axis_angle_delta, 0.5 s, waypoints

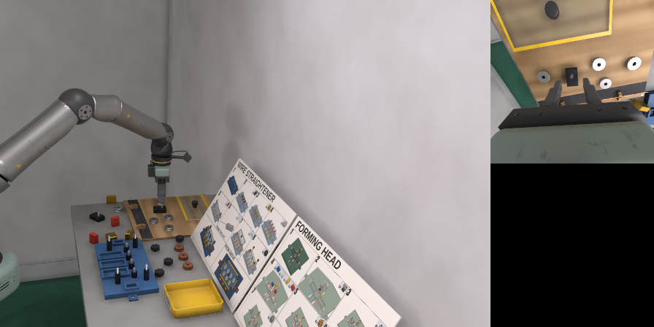R 626 -272 59, 0 0 -100, -88 -48 0, 42. Base. Camera -945 -993 807, 91 25 -33, 29 -96 7

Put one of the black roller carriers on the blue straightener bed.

position: -0.1 0.3 -3.7; rotation: 0.26 0.64 0.72 0.1
base: 0.0 0.0 0.0
